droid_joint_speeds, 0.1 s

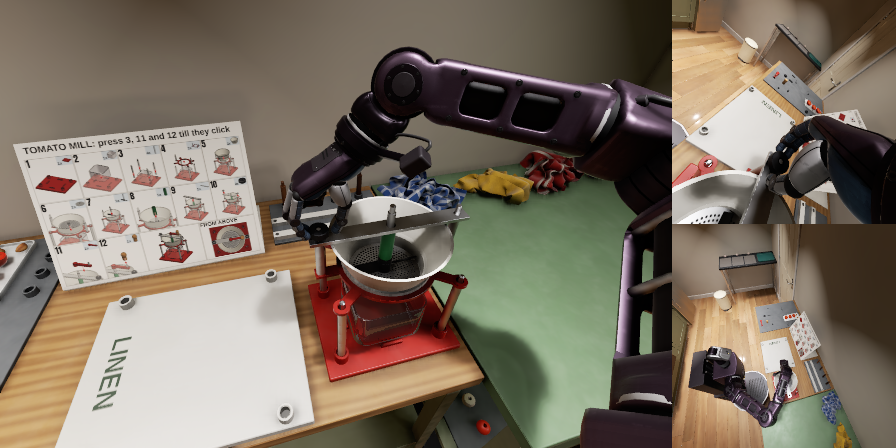R joints 114 49 -97 107 124 -63 -29, 436 -76 255, 1 -1 -100, 11 99 -1, 28, tips 13 19 104, 20 59 105, 5 59 105, -8 34 56, -18 33 50. Torso joints 660. Base. Head -14 41. Camera 133 -24 530, 73 -18 -66, -24 -97 0

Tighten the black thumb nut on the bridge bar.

[-0.21, -0.22, 0.22, -0.40, 0.28, -0.60, -0.93, 0.72, 0.001, 0.015, 0.000, 0.000, -0.012, 0.000, 0.000, 0.010, 0.006, 0.000, 0.000, 0.000, 0.000, 0.000, 0.000, 0.000, 0.000, 0.000, 0.00, 0.00, 0.00]
